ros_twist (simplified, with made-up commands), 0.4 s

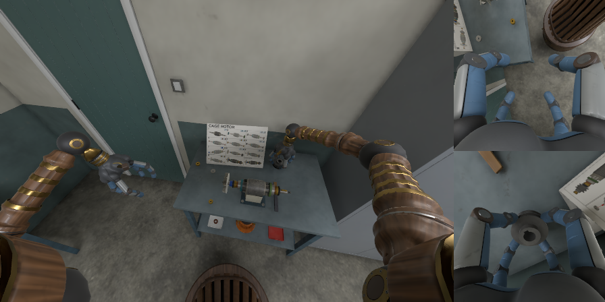R 796 -371 70, -1 3 -100, 100 -3 -1, 70, tips 0 -45 177, 46 -1 179, -1 45 178, -44 -1 178. L 495 399 285, 0 -42 -91, -91 -38 18, 111, tips 0 65 179, 66 0 179, 0 -65 179, -66 0 179. Base. Head 0 46. Camera 120 1 895, 69 0 -72, 0 -100 0

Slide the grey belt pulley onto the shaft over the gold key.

right_twist: {linear: {x: -0.079, y: -0.003, z: 0.080}, angular: {x: 0.44, y: 0.28, z: -0.37}}
right_gripper: {position: 0.055}
right_thumb: {thumb_x: 0.000, thumb_y: 0.000, thumb_z: 0.000}
right_index: {index_x: 0.000, index_y: 0.000, index_z: 0.000}
right_middle: {middle_x: 0.000, middle_y: 0.000, middle_z: 0.000}
right_ring: {ring_x: 0.000, ring_y: 0.000, ring_z: 0.000}
left_twist: {linear: {x: -0.001, y: -0.002, z: 0.000}, angular: {x: 0.00, y: 0.00, z: 0.00}}
left_gripper: {position: 0.111}
left_thumb: {thumb_x: 0.000, thumb_y: 0.000, thumb_z: 0.000}
left_index: {index_x: 0.000, index_y: 0.000, index_z: 0.000}
left_middle: {middle_x: 0.000, middle_y: 0.000, middle_z: 0.000}
left_ring: {ring_x: 0.000, ring_y: 0.000, ring_z: 0.000}
cmd_vel: {linear: {x: 0.000, y: 0.000}, angular: {z: 0.000}}
head: {pan: 0.00, tilt: 0.00}
